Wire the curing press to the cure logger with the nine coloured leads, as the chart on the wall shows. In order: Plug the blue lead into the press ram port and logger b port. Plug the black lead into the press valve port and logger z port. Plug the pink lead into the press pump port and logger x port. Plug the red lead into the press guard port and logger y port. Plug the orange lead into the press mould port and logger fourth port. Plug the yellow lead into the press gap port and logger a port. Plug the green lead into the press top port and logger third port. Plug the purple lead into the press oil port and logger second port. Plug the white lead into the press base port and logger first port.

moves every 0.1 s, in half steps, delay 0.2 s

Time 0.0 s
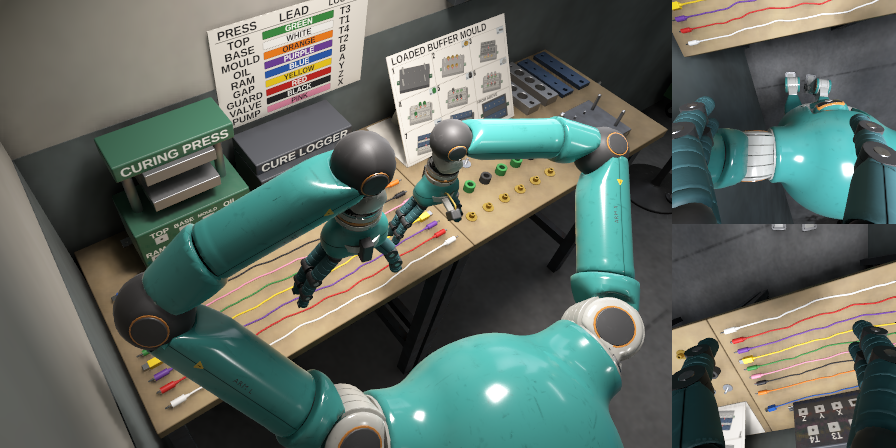C551 R561709416500600501407500462126t500425646i512574647m488574647e634662426 L518660350500600500593500537126t500575645i512426647m488426647e459639324

hold
L502500500498500498500
L505496505490504486500e496504499
L510490512480506468500e491510496
L512480525471508448500e485516493
L509468538472508434500e481522492
L500458553479502427500e480524490
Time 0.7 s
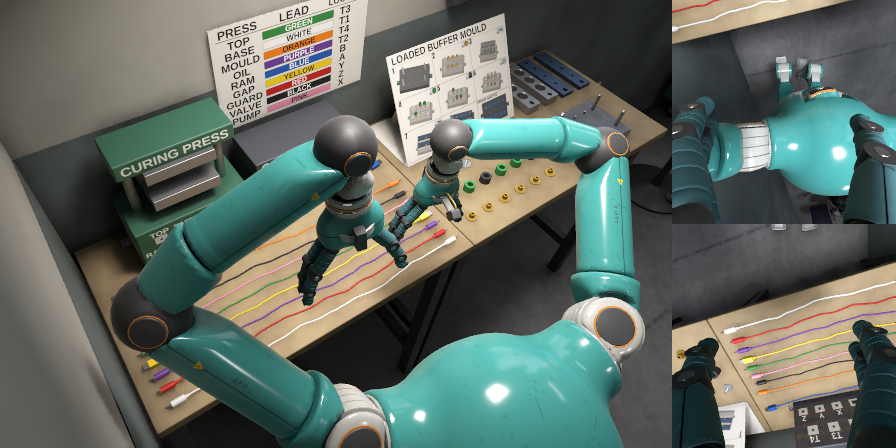C551 R561709416500600501407500462126t500425646i512574647m488574647e634662426 L520659351516598489593489535126t500575645i512426647m488426647e458640323

L491456559489496431500e482522488
L484462552496494444500e486516489
L487476534499496465500e491512494
L495490513501498486500
hold
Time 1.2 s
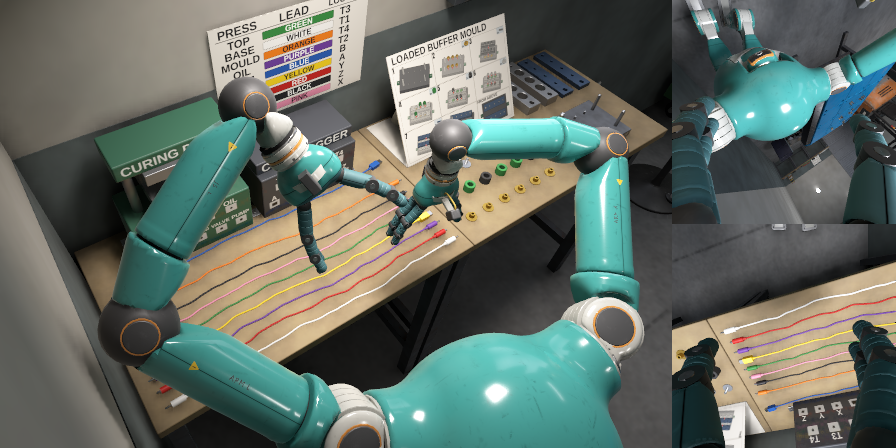C551 R561709416500600501407500462126t500425646i512574647m488574647e634662426 L520647364566571477573444538126t500575645i512426647m488426647e454645321

hold
hold
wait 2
L506500499
L513498498498502502500
L519498497495502503500
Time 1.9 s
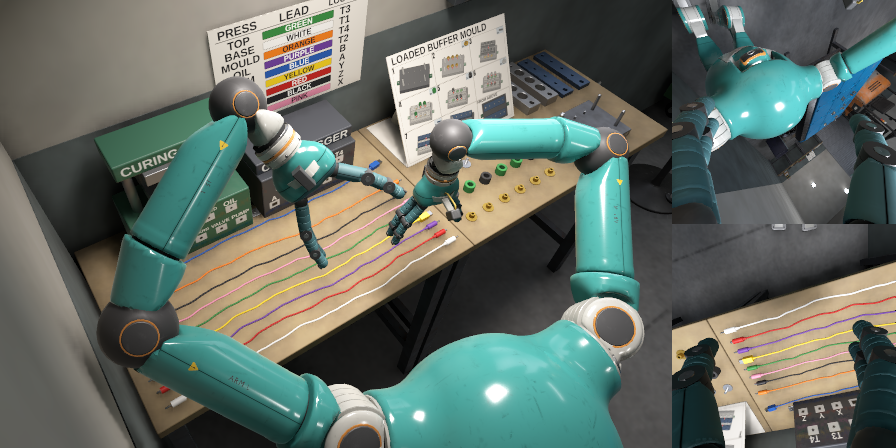C551 R561709416500600501407500462126t500425646i512574647m488574647e634662426 L520647365569569478571441539126t500575645i512426647m488426647e453646321

L525498495495504505500e508494522
L532496492495506507500e509496528
L536496491495506507500e512494531
L541498489494506509500e516494534
L545498486494508509500e517494538
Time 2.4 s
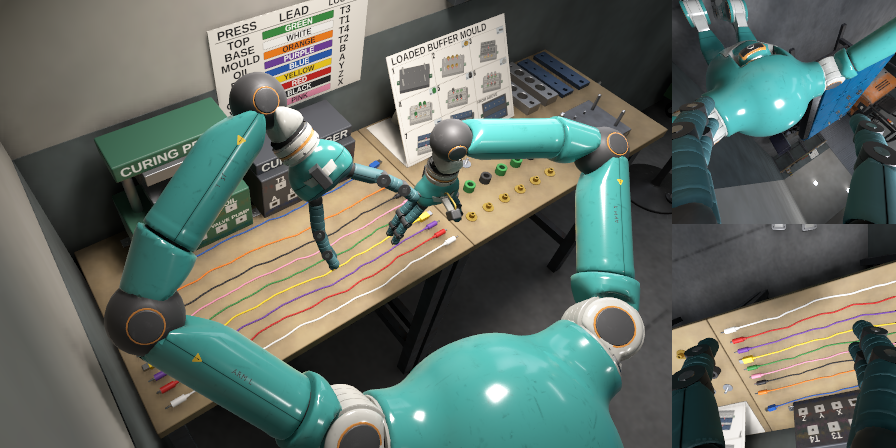C551 R561709416500600501407500462126t500425646i512574647m488574647e634662426 L525646364565571473575446538126t500575645i512426647m488426647e455645325

L548496481492508509500e520494543
L552496475490510510500e524496545
L552498471490512510500e527500552
L553498467490512510500e528502554
L552496463490512508500e530506557
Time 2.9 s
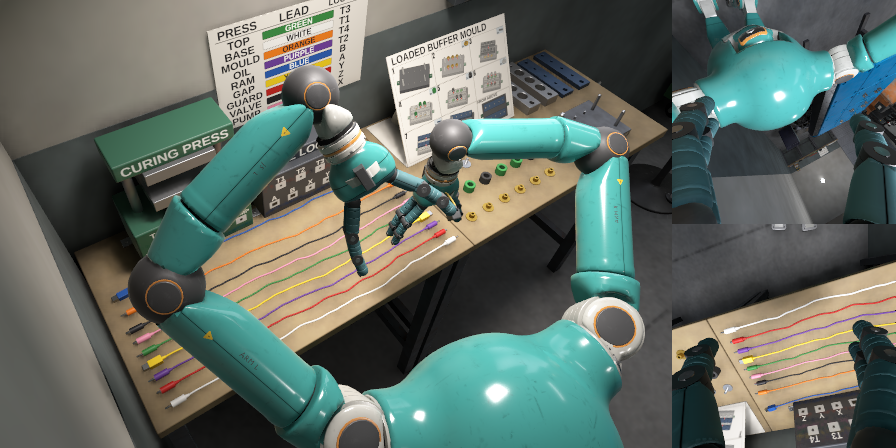C551 R561709416500600501407500462126t500425646i512574647m488574647e633662426 L537646359556574464582455536126t500575645i512426647m488426647e460643336

L549496458490514508500e533510559
L543494455489516506500e537514562
L536492450487516506500e539520564
L526490448487516504500e538528566
L518486447487516502500e542530565
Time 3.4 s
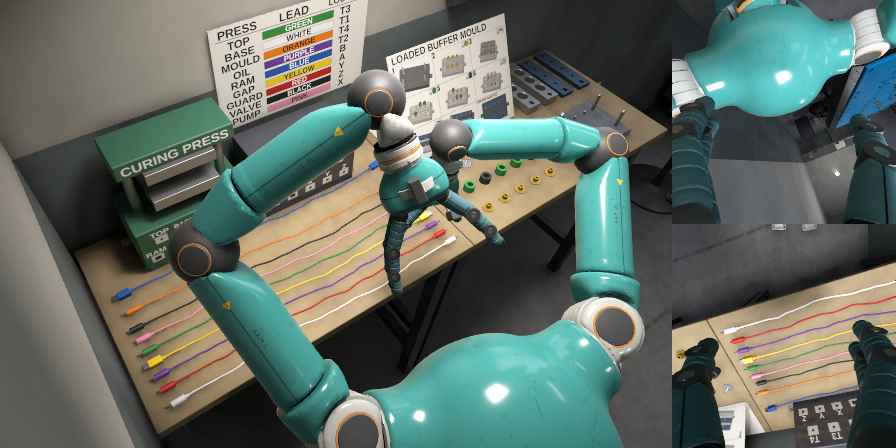C551 R561709416500600501407500462126t500425646i512574647m488574647e633662426 L550645348544575451590466529126t500575645i512426647m488426647e469645351

L508484447487516502500e544538566
L496482448486516499500e547544564
L485480452484518497500e548548560
L472478456485518495500e548552556
L459476458487518493500e551550551
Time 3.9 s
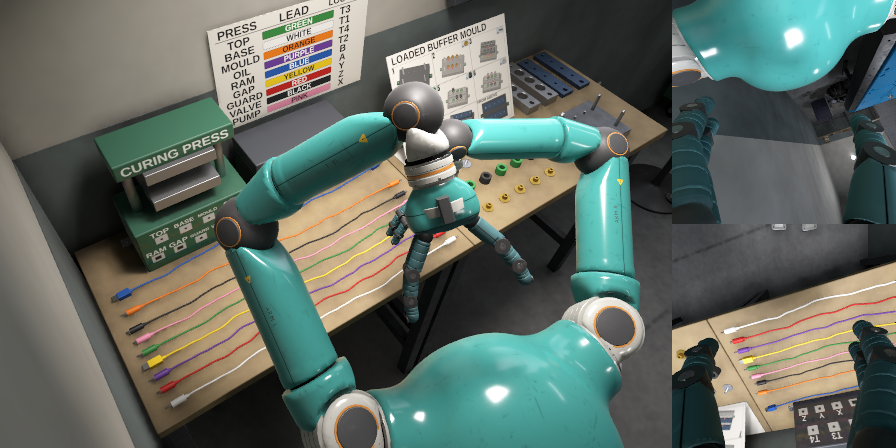C551 R561709416500600501407500462126t500425646i512574647m488574647e634662426 L553640332533569436594471517126t500575645i512426647m488426647e483656371

L444478455489520494500e554548545
L430482450493524493500e554540537
L420490448499528494500e558528529
L413498453505528495500e561514522
L409508464507528493500e562512518
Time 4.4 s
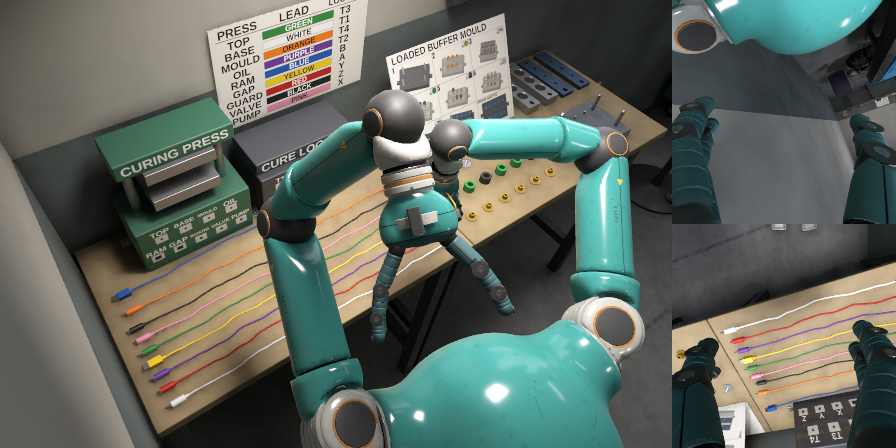C551 R561709417500600501407500462126t500425646i512574647m488574647e634662426 L540635321525562426594467504126t500575645i512426647m488426647e494666380

L409516476508526491500e564514516
L410524489506524491500e561516514
L416532500506522491500e559518511
L422538512506518491500e557518509
L429542519504516491500e556518507
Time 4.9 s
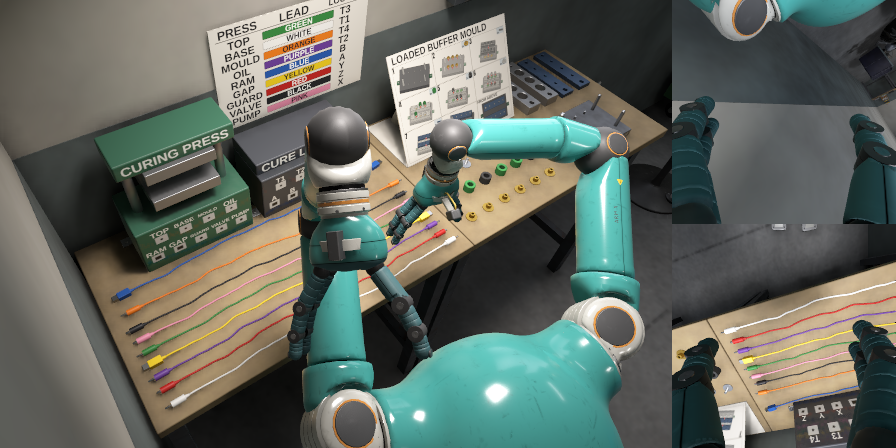C551 R561709416500600501407500462126t500425646i512574647m488574647e634662426 L516638313512565425590461481126t500575645i512426647m488426647e510670385

L438548525502516490500e554520504
L447552531502514488500e555520502
L457552533502512488500e553518500
L463552532500510490500e547518499
L472552531498508489500e543520498
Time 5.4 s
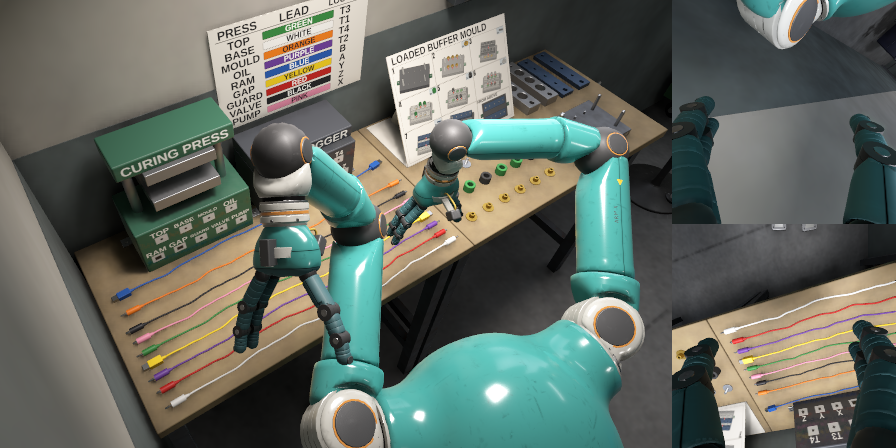C551 R561709416500600501407500462126t500425646i512574647m488574647e634662426 L498650318509566426582453467126t500575645i512426647m488426647e524676387

L478552530498506491500e544518496
L484550530498504491500e540516495
L491546527498504491500e536514495
L494542523497504493500e532512494
L496538520495504493500e530512493
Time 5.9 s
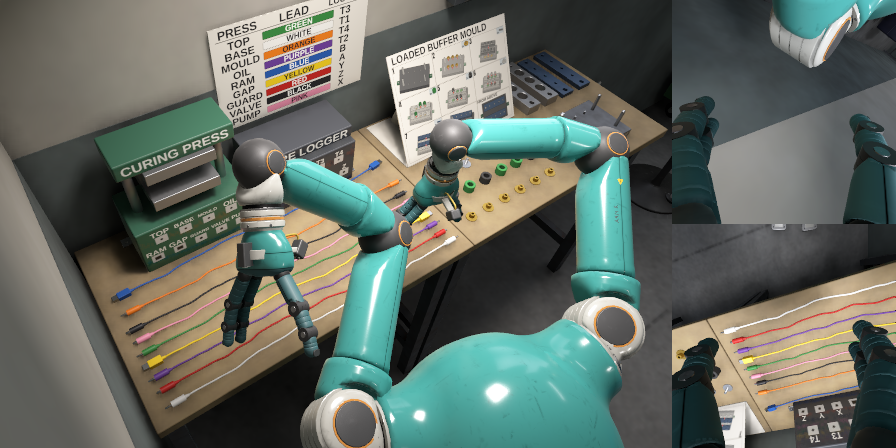C551 R561709417500600501407500462126t500425646i512574647m488574647e634662426 L491664327510564424575445464126t500575645i512426647m488426647e536681386

L499534516e523510494
L499528514497502495500e519510496
L500522510497500495500e515508497
L500518508e511508498
L501514506498500498500e509504498
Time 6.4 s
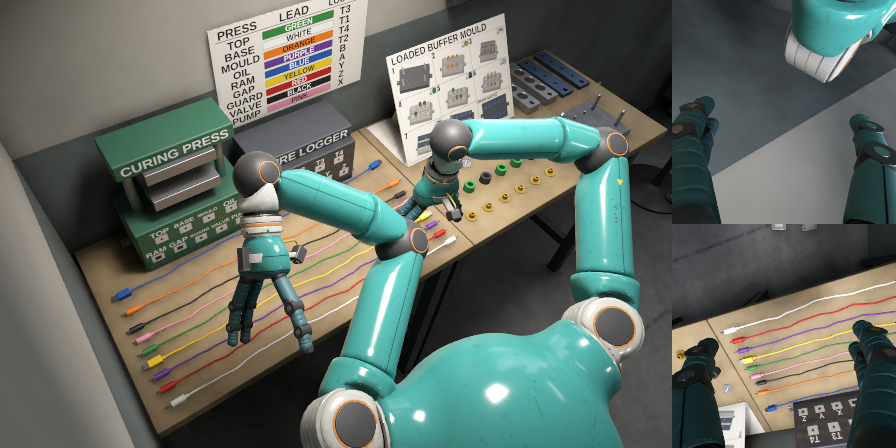C551 R561709416500600501407500462126t500425646i512574647m488574647e633662426 L490674332512560421570439464126t500575645i512426647m488426647e543684385

hold
hold
hold
L500500500
L489502506502504500500
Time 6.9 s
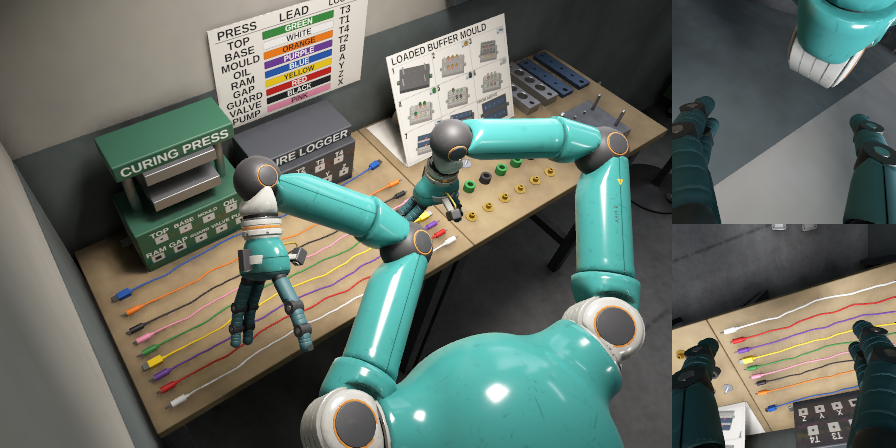C551 R561709416500600501407500462126t500425646i512574647m488574647e634662426 L490676333513559420569437465126t500575645i512426647m488426647e544685384

L466510518504512501500e494490501
L436520537506522499500e492478500
L411532558511532498500e482468501
L397548582519538497500e480464500
L397564602527542497500e480460498
L412572618532542494500e480458496
